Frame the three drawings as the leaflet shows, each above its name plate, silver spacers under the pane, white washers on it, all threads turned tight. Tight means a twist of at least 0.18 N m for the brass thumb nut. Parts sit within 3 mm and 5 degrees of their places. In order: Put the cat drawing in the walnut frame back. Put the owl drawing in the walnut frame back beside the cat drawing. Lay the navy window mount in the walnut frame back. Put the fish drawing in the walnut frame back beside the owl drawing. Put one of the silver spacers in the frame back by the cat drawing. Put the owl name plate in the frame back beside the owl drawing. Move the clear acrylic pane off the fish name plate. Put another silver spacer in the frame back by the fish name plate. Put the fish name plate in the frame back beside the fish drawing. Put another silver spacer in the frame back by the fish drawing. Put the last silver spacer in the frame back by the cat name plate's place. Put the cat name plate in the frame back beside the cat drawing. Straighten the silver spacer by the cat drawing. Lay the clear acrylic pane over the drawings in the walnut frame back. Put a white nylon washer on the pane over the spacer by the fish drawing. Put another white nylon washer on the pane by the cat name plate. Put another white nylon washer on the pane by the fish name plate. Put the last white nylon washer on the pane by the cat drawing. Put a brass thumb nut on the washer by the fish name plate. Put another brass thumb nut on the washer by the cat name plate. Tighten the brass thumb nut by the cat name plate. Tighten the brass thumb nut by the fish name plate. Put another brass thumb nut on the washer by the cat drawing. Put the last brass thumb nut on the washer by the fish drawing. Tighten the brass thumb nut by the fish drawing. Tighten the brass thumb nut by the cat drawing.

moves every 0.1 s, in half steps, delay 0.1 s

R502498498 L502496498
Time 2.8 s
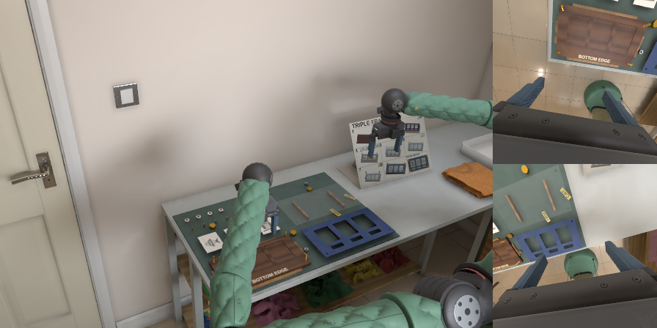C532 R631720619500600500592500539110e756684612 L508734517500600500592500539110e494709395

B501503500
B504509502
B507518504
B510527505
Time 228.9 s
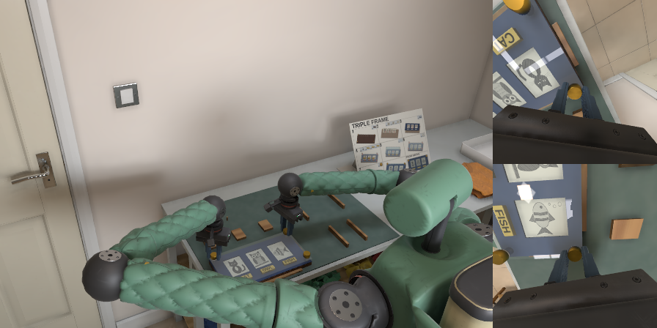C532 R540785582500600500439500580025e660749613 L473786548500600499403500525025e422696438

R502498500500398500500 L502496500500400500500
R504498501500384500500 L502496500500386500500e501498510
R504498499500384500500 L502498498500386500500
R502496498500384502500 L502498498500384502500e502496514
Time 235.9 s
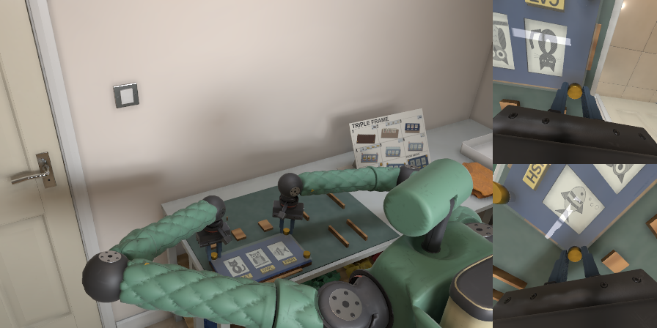C532 R540786582500600500401500515025e661745614 L473786548500600500408500461025e421697438

R502498498500530500500
R502498498500560500500
R502498500500576500500
R502498500500572500500
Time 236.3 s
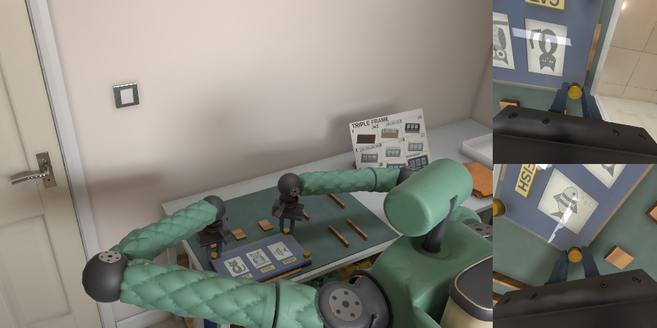C532 R540786582500600500406500534025e661746614 L473786548500600500408500461025e421697438

R502498498500482500500
hold
hold
hold
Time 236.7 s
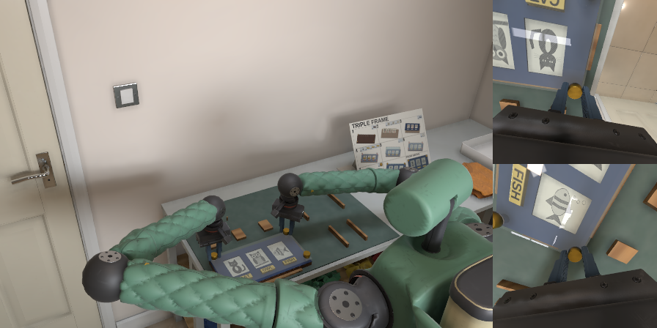C532 R540786582500600500408500540025e661747614 L473786548500600500408500461025e421697438

hold
R502498498500498500513 L502496498500500500513
hold
hold
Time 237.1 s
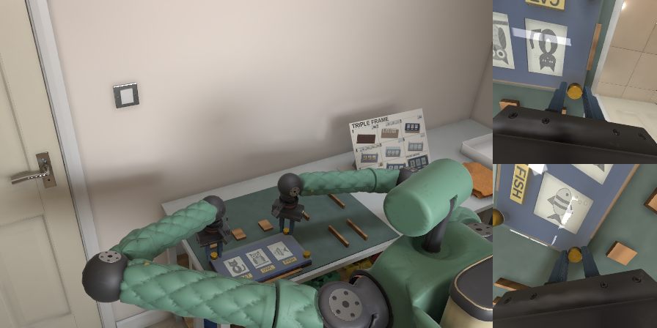C532 R540786582500600500408500539028e660747614 L473786548500600500408500461038e421697438

hold
R502496500
hold
R502490500 L502492500500500500532
R502472498 L502474500
R506450501500500502532 L502452500
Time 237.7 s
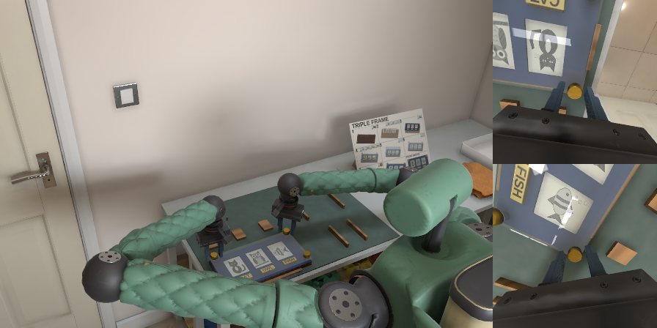C532 R540785582500600500408500538038e660747614 L473786548501600500408500461038e421697438

R517428506e509454509 L504428499
R530414514e526416516 L504412499
R542412518e533420512 L502406498e504468497
R546416520e536446505 L502410498500500502500e506470501
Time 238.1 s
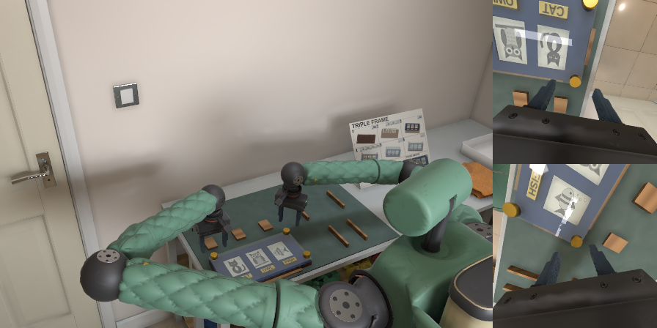C532 R543772584500600500408500538065e663736616 L473773549501600500408500461070e422693436

R542424520e536446503 L502420500e504476501
R536436517e534432503 L502434500e504482503
R527452512e524448501 L500452500500500500500e503488506
R519468507 L502468498e501492506
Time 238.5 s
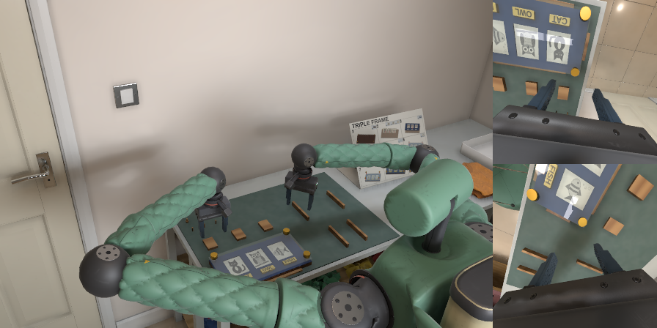C532 R551757588499600500408499538070e672722617 L473757549500600500408500461070e423687433

R510484503 L502482498e501496508
Le501498510
hold
hold
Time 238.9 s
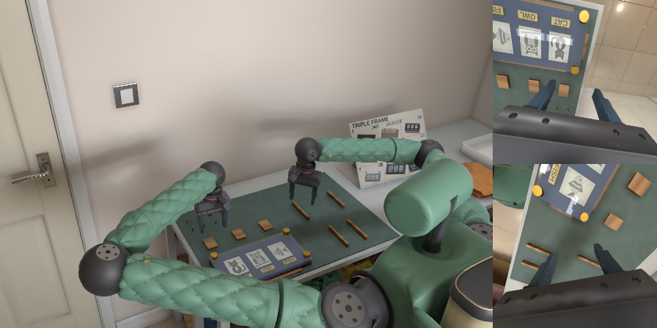C532 R553753589500600500408500538070e674719617 L473753548500600500408500461070e423686433

hold
hold
hold
hold
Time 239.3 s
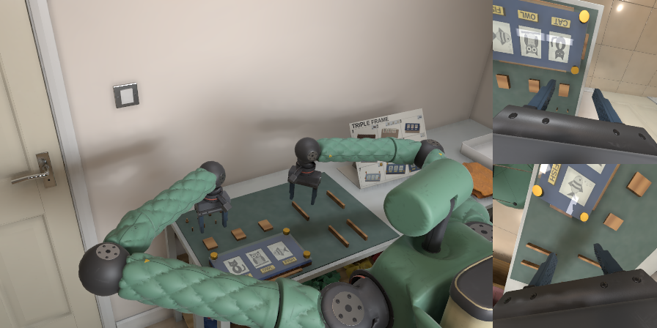C532 R553753589500600500408500538070e675718617 L473753548500600500408500461070e423686433

hold
hold
hold
hold
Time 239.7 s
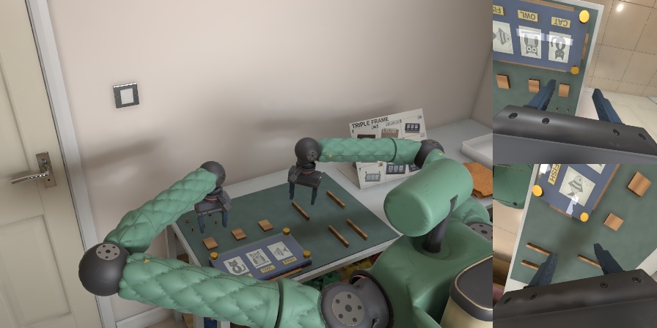C532 R553753589500600500408500538070e675719617 L473753548500600500408500461070e423686433

done
